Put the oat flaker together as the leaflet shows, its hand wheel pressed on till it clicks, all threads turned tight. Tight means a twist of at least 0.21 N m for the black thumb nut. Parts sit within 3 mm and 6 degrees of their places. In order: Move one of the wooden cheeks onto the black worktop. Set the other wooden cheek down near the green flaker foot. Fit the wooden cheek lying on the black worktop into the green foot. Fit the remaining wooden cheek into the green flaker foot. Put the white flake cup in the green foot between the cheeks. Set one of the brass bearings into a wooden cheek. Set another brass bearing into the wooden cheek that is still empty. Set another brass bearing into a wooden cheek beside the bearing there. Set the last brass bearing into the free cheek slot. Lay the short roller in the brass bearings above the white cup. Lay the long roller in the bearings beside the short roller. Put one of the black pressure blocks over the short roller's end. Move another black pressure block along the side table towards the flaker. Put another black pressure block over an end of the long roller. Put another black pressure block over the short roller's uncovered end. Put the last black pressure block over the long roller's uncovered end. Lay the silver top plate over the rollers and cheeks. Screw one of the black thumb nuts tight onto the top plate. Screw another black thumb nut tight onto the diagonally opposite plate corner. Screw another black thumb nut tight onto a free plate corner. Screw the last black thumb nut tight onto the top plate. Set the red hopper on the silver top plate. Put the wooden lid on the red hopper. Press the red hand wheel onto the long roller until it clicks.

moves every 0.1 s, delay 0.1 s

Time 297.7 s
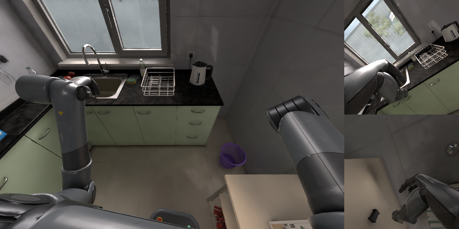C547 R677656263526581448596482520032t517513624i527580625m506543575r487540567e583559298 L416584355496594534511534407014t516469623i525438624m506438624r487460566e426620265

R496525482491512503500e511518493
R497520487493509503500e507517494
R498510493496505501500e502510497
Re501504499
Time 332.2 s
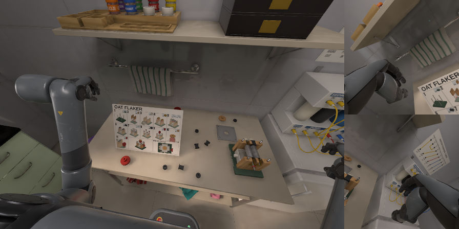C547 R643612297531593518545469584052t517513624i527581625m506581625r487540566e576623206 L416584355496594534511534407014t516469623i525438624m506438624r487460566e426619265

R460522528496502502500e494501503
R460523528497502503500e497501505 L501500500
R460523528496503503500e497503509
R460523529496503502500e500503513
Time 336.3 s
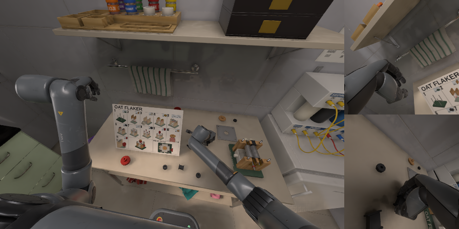C547 R562680353515598485565501576023t516528623i525567625m506567624r487540564e574618259 L416584355496594534511534407014t516469623i525438624m506438624r487460566e426620265

R500499500t505534486r500500497
R500490500r500500497
R501478500
R505464499501499499500r500501497
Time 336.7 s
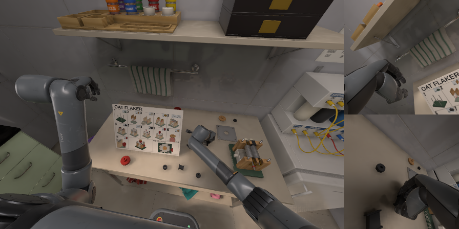C547 R561678353515598485565501576023t516528623i525567625m506566624r487540560e574618258 L416584355496594534511534407014t516469623i525438624m506438624r487460566e426620265

R511456496501496498500
R521458491501493496500
R531465487502490495500r500501499
R537469485503488494500e538494475
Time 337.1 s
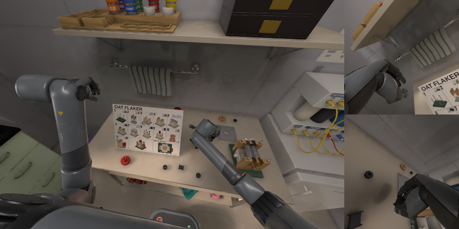C547 R569660351520597489559497580023t516528623i525567625m506566624r487541557e584618252 L416584355496594534511534407014t516469623i525438624m506438624r487460566e426620265

R538471485503487494500e539490474
R538471485502487493500e537488473
R538471485502488493500e535486471 L500500500
R537471485503488494500e534483470
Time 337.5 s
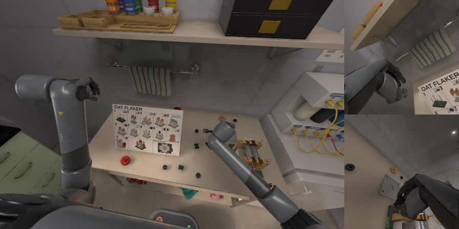C547 R585647345531595498542488590023t516528623i525567625m506566624r487542557e600613240 L416584355496594534511534407014t516469623i525438624m506438624r487460566e426620265

R538471485503487494500
R538471485503487494500
R537474485503488494500 L500499499
R530491488503489494500
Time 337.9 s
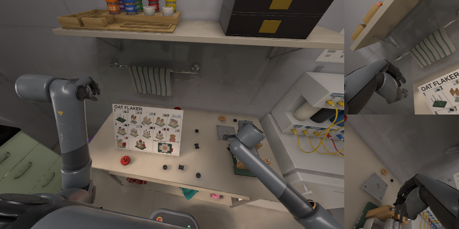C547 R602635339538592509523481595023t516528623i525567625m506566624r487542557e614603226 L416584355496594534511534407014t516469623i525438624m506438624r487460566e426619265

R521508491502490495500
R511520495501493496500
R503523499501496498500
R499521500501498499500
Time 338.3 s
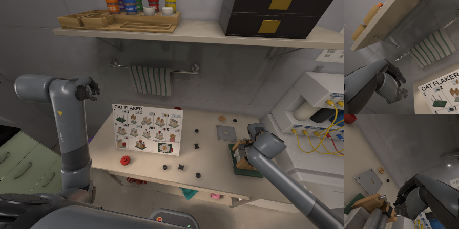C547 R609638336543589517509477597023t516528623i525567625m506566624r487542557e616600219 L416584355496594534511534407014t516469623i525438624m506438624r487460566e426619265

R499515499501499499500
R500508499
L500500500
hold
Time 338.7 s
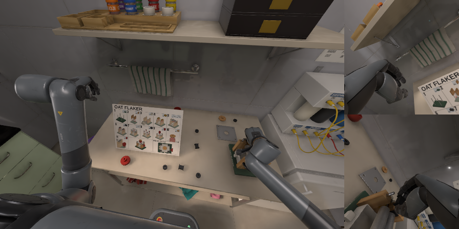C547 R609644336544588519507476597023t516528623i525567625m506566624r487542557e615601218 L416584355496594534511534407014t516469623i525438624m506438624r487460566e426619265

hold
hold
R502505499500499501500e502497499
R503510499501498501500e501498497
R502511499
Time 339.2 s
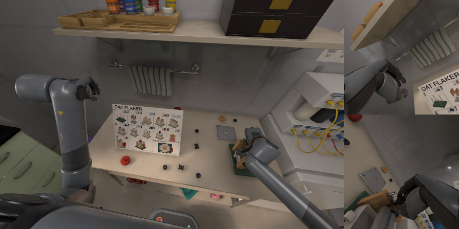C547 R610645336543588519507476597023t516528623i525567625m506566624r487542557e615601217 L416584355496594534511534407014t516469623i525438624m506438624r487460566e426619265

R500509499
R497505500 L500500500
R494501501500500501500
R496500501501499505500
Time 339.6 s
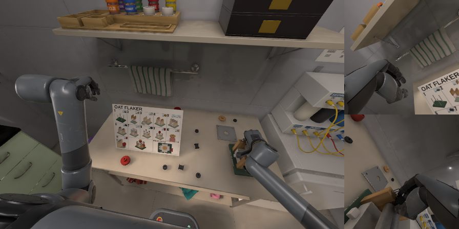C547 R609648336542588520506475597023t516528623i525567625m506566624r487542557e614602217 L416584355496594534511534407014t516469623i525438624m506438624r487460566e426619265

R501500500501497510500
R503501500501496513500
R503501501502496513500
R503500504501498509500 L499500500
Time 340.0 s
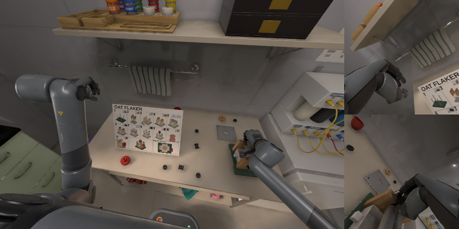C547 R609649336528593523505475597023t516527623i525567625m506566624r487542557e616599214 L416584355496594534511534407014t516469623i525438624m506438624r487460566e426619265

R503500507
R502500508493500501500
R501501506487500501500
R502501507484500501500
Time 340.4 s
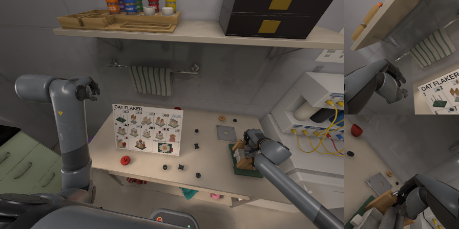C547 R610649338522596517506481598023t516527624i525567625m506566624r487542557e620595220 L416584355496594534511534407014t516469623i525438624m506438624r487460566e426619265

R502501506483500502500
R501501503489500501500
R500501500e504493506
R501501498e502496500
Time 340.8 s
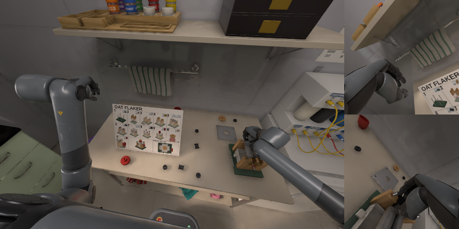C547 R610650338520598499506500600023t517527624i525566625m506566624r487542557e623591228 L416584355496594534511534407014t516469623i525438624m506438624r487460566e426619265

R501502498500500500500
hold
hold
hold
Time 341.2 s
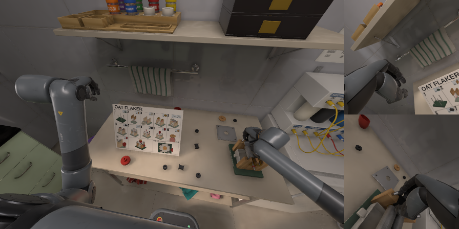C547 R610650338520598499506500600023t516527624i525567625m506566624r487542557e623591228 L416584355496594534511534407014t516469623i525438624m506438624r487460566e426619265

Rt502519495i499491498m500491497 L501500500
Rt501500500i500499500m500499500 L501500500
Rt500499500i500501500m500501500
Rt500499500i500501500m500501500
Rt500499500i500502500m500502500
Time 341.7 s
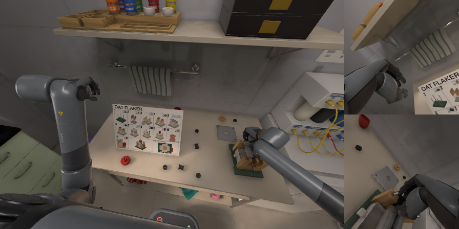C547 R610650338520598499506500600027t517525624i525568625m506568625r487542557e623591228 L416584355496594534511534407014t516469623i525438624m506438624r487460566e426620265

Rt500497500i500502500m500502500
Rt500491499i501508499m500508499r500499504
Rt500490499m500508499r500499505
Rt500491500i500504500m500505500r500499505
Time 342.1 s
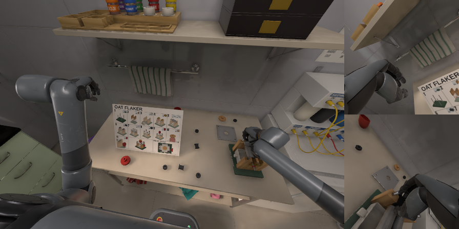C547 R610651338520598499506500600036t517521623i526574625m506573624r487541559e623591228 L416584355496594534511534407014t516469623i525438624m506438624r487460566e426620265

Rt500494500r500499505
R502492500r500499505
R507478500t500498501m500499500
R511467500t500502501
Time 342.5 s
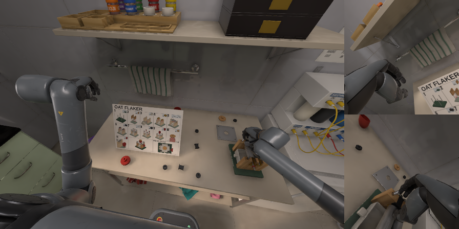C547 R611648338520598499506500600046t517514623i526576625m506576625r487540566e624588227 L416584355496594534511534407014t516469623i525438624m506438624r487460566e426620265

R515465499t500504501 L499500499
R514474499t500504500
R507487500
hold
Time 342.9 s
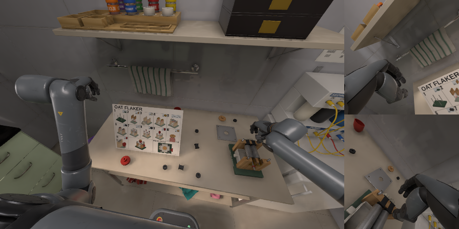C547 R616636338520598499506500600042t517517624i526576625m506575625r487540567e627581226 L416584355496594534511534407014t516469623i525438624m506438624r487460566e426620265

hold
hold
R490502497500496500500t500495500i500505500m500506500
R477505494500491500500
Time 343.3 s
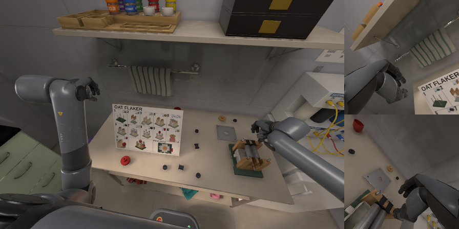C547 R616636338520598499506500600042t517518624i526576625m506576625r487540567e627581226 L416584355496594534511534407014t516469623i525438624m506438624r487460566e426620264

R463507492500487500500
R454509490500483500500t500498500m500501500
R450511488500482500500 L500500501
R449510488500482500500
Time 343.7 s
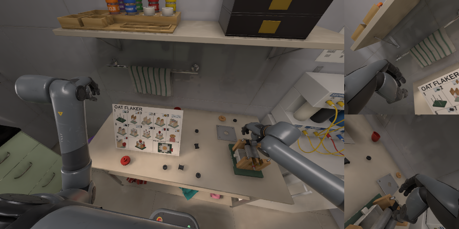C547 R599639334520598503484500599051t517513624i527581625m506581625r487540567e626583225 L416584355496594534511534407014t516469623i525438624m506438624r487460566e426620265

R449510489499481500500
R449510489500481500500
R449510489500481501500
R449510489500481501500
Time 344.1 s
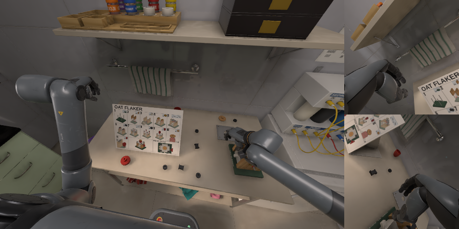C547 R577644329519598509458500591051t517513624i527581625m506581625r487540567e624588227 L416584355496594534511534407014t516469623i525438624m506438624r487460566e426619265

R450510489499481500500
R449510489500482500500
R449511489500482500500
R450510489500481500500
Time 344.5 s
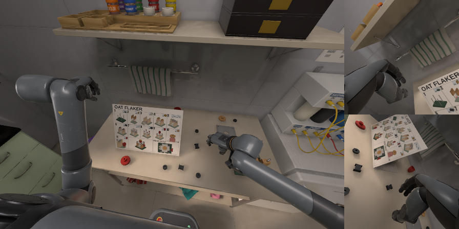C547 R555648324517598513434501575051t517513624i527581625m506581625r487540567e620594233 L416584355496594534511534407014t516469623i525438624m506438624r487460566e426619265

R450510489499481501500
R451510489499482501500
R450510489500481500500
R451511490500481500500
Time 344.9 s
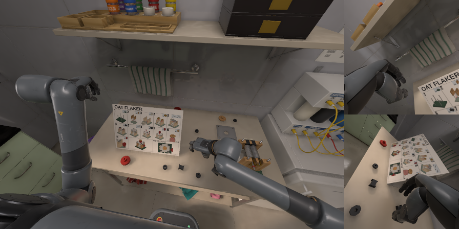C547 R533653319512598517416501554051t517513624i527581625m506581625r487540567e614600242 L416584355496594534511534407014t516469623i525438624m506438624r487460566e426620265

R460517491500482501500
R472524493500482501500
R487526497500485501500
R496523499500490500500
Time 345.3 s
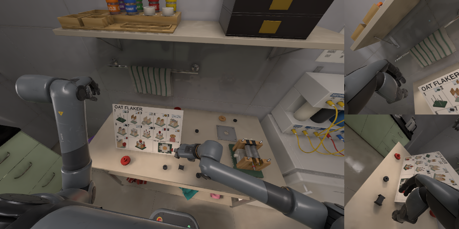C547 R518661316507598520404501529051t517513624i527581625m506581625r487540567e609602250 L416584355496594534511534407014t516469623i525438624m506438624r487460566e426619265

R501513499500495500500
R501503500
hold
R500500500 L500500499
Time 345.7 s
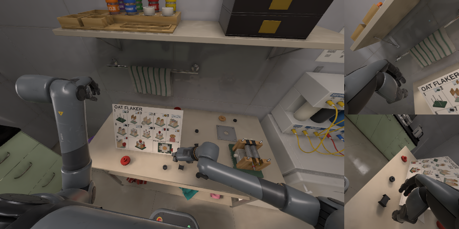C547 R517666316506598520403501523051t517513624i527581625m506581625r487540567e609602251 L416584355496594534511534407014t516469623i525438624m506438624r487460566e426620265

hold
hold
hold
R497510493499499500500t500506500i500495500m500495500
R494520486
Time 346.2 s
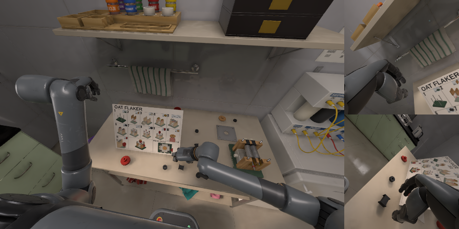C547 R517666316506598520403501523051t517513624i527580625m506581625r487540567e608603250 L416584355496594534511534407014t516469623i525438624m506438624r487460566e426620264

R495524488i500495500m500495500
R497523493t500504500i499494500m500495500
R499522497t500504500i499494500m500495500
R499521499t500504500i499494500m500495500
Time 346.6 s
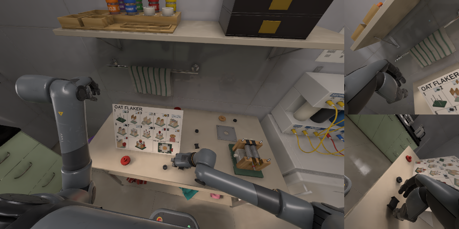C547 R516676312506598519402502522038t517519624i526573625m506574625r487540567e605607247 L416584355496594534511534407014t516469623i525438624m506438624r487460566e426620265

R500513500t500504500i499494500m500495500
Rt500505500i499494500m500495500
R502502499500500500500t500505500i499494500m500495500
Rt500501500i500498500m500495500
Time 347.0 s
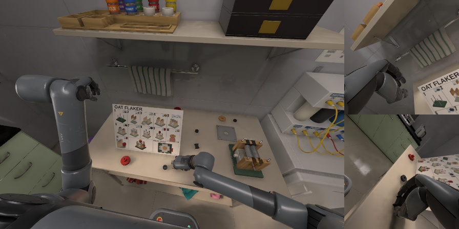C547 R515680312505598520402501522027t517524624i525568625m506568625r487540567e605608247 L416584355496594534511534407014t516469623i525438624m506438624r487460566e426620265

Rt500502499i500496499m500499499
Rt502516496i499491497m500494497r500501499
Rt503529490i499484495m500489495r500500497
Rt504537485i498480493m500484493
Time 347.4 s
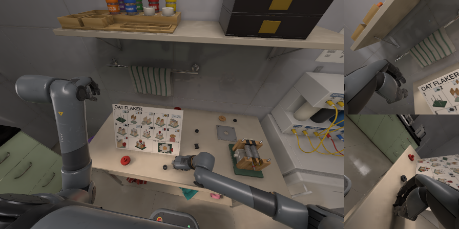C547 R515680311505598520402500522024t517525624i525566625m506566624r487540566e605608247 L416584355496594534511534407014t516469623i525438624m506438624r487460566e426620265

Rr500500497
Rt505534486r500500497
Rm500483493r500500497
Rr500500497
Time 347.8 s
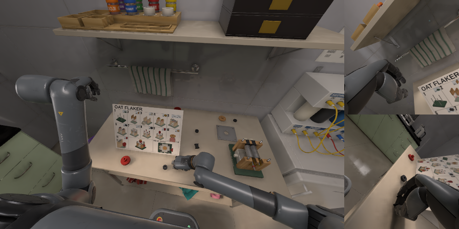C547 R515680311505598520402500522023t516527623i525566625m506566624r487540562e605608247 L416584355496594534511534407014t516469623i525438624m506438624r487460566e426620265

hold
R502500500r500501497
R504491500500501499500
R508481500501503499500
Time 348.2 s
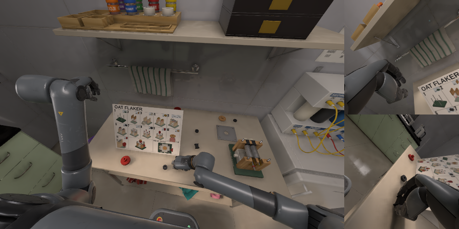C547 R516680311505598520402501522023t516527623i525566625m506566624r487541559e605607247 L416584355496594534511534407014t516469623i525438624m506438624r487460566e426620265

R523476499502509500500t505528490i499483494m500486494r500501498
R539475498504514500500t504524492i499485495m500488495
R548476497505517500500t504526491i499484495m500487495r500501499 L501499499
R548477497505518499500t504530489i499482494m500486494r500501500
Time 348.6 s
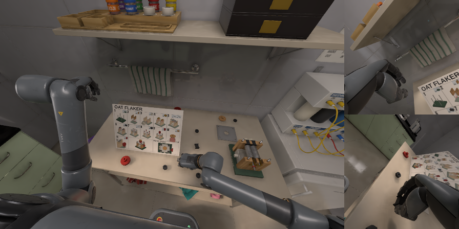C547 R528670311508597523407500537023t516526623i525566625m506566624r487542556e614602234 L416584355496594534511534407014t516469623i525438624m506438624r487460566e426620264

R548477498504518499500t505533487i498481493m500484493
R548477499504518499500t505534486i498480493 L499500500
R548478499505518499500
R548478498505519499500 L499500500
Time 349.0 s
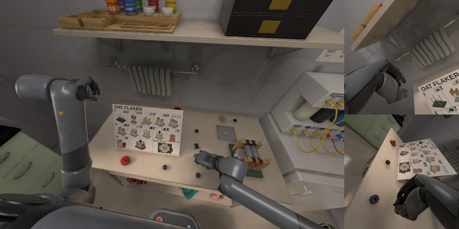C547 R548660310515595525420497560023t516527623i525566625m506566624r486543556e620595218 L416584355496594534511534407014t516469623i525438624m506438624r487460566e426620265

R548477498505519499500
R548477498505518499500
R548477499505518499500
R548478499504518499500 L501500500
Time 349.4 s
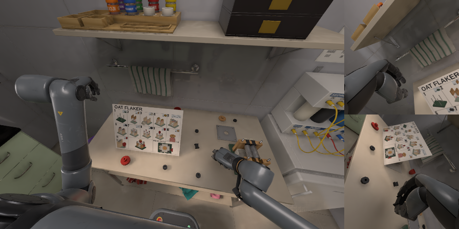C547 R569650310523593527439492579023t516527623i525566625m506566624r486543556e621587204 L416584355496594534511534407014t516469623i525438624m506438624r487460566e426620265

R549478498504519499500
R548478498505519499500 L500500500
R548478499505518499500
R548478499505518499500
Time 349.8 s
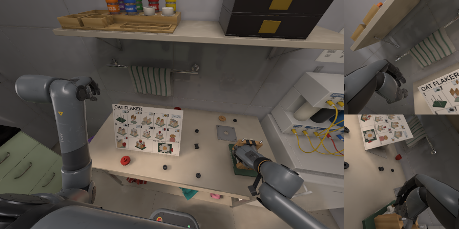C547 R590640309530592526462487592023t516527623i525566625m506566624r486543556e620581193 L416584355496594534511534407014t516469623i525438624m506438624r487460566e426620265

R548478499505519499500
R546481499504519498500
R536496499504517498500e489514493
R525511500504516499500
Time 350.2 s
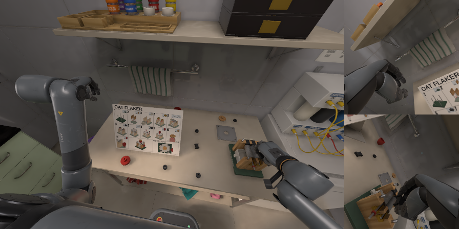C547 R610632309538590523487481597023t516527623i525566625m506566624r486543556e616583188 L416584355496594534511534407014t516469623i525438624m506438624r487460566e426620265

R513521500503513499500
R504525500502509499500t504528491i499483495m500487495
R500522500502506500500t504524492i499485495m500488495
R499516500501504500500 L500500500
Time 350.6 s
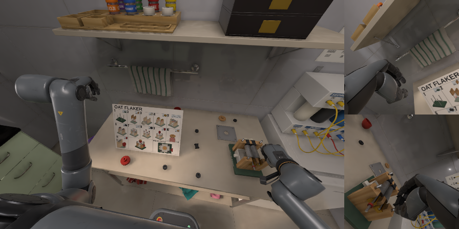C547 R615641309542589520504477597023t516526623i525566625m506566624r486543556e608595188 L416584355496594534511534407014t516469623i525438624m506438624r487460566e426619265

R499508500
hold
hold
hold
hold
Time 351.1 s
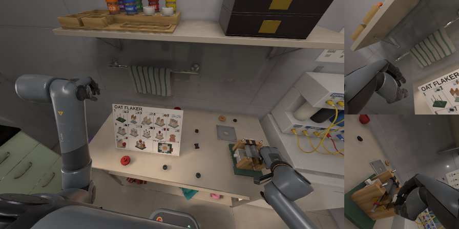C547 R615644309543588519506476597023t517526623i525566625m506566624r486543556e607597188 L416584355496594534511534407014t516469623i525438624m506438624r487460566e426619265

R500505500501501501500
R500510499502501502500
R500511499
R500509500
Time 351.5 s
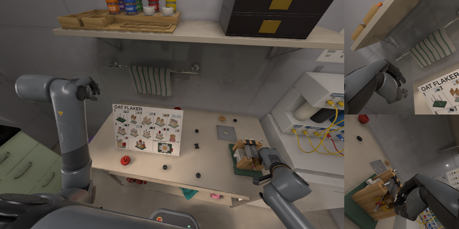C547 R615647309541589520507475596023t517526623i525566625m506566624r486543556e604598187 L416584355496594534511534407014t516469623i525438624m506438624r487460566e426619265

R497505501
R494501501501500501500
R496499500501499505500
R501499500501497510500
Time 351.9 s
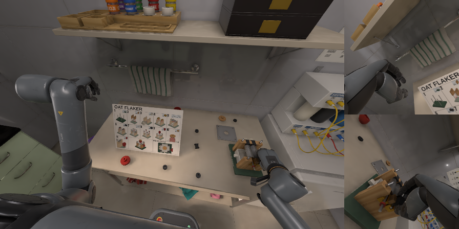C547 R614648309539590521508474596023t516526623i525566625m506566624r486543556e604599187 L416584355496594534511534407014t516469623i525438624m506438624r487460566e426619265

R503500500501496513500t504528490i499483494m500487495
R503501501502497513500t504532488i499482494m500486494 L499500499
R503500504501498509500t504525492i499485495m500489496
R503500506
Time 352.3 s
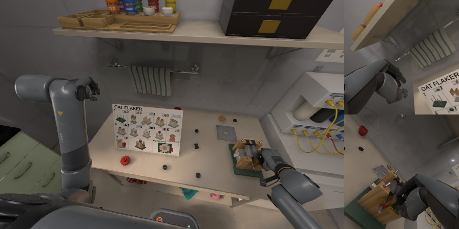C547 R614649310522595524508474596023t516526623i525566625m506566624r486543556e608593187 L416584355496594534511534407014t516469623i525438624m506438624r487460566e426620265

R502500507494500501500
R502501506487500502500e531477526
R502501506483500502500t503527491i499484495m500488495
R502502506483500502500t504531489i499483494m500487495
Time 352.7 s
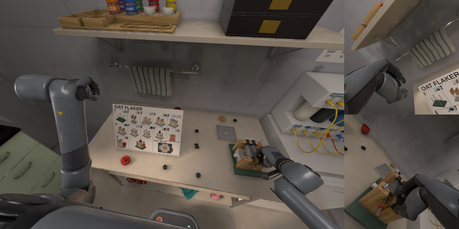C547 R615649312519598509508489599023t517526623i525566625m506565624r486543556e619586197 L416584355496594534511534407014t516469623i525438624m506438624r487460566e426619265

R501501503489500501500t504534487i498481493m500485494
R500500500t504535486i498480493 L500500501
R500502498
R501504498t504529490i499484495m500488495
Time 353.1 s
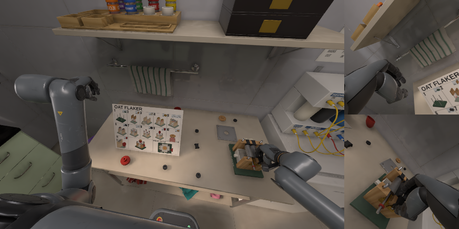C547 R615650312518598499508499600023t516526623i525565625m506565624r486543556e623582201 L416584355496594534511534407014t516469623i525438624m506438624r487460566e426619265

R501503499t504525492i499486496m500489496
hold
hold
Rt501513497i499492498m500494498
Rt499500500i500499500m500499500
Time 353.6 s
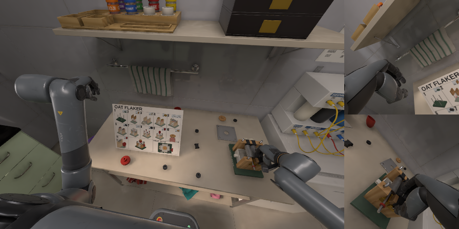C547 R615650311518598500508499600024t517525623i525566625m506565624r486543556e622583201 L416584355496594534511534407014t516469623i525438624m506438624r487460566e426619265

Rt500499500i500501500m500501500
Rt500499500i500502500m500502500
Rt500499500i500502500m500502500
Rt500498500i500503500m500503500
Rt500493500i501510500m500508500r500499504
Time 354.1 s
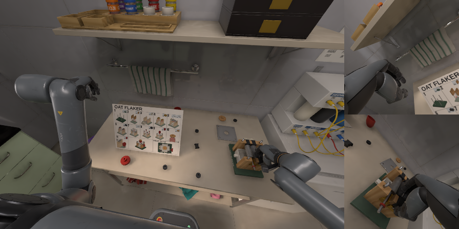C547 R615650311518598500508499600029t517522624i525568625m506568625r486543556e622583201 L416584355496594534511534407014t516469623i525438624m506438624r487460566e426619265

Rt500495500i501511500r500499505
Ri501510499r500499505
Rr500499505
R499500501i500501500r500499505
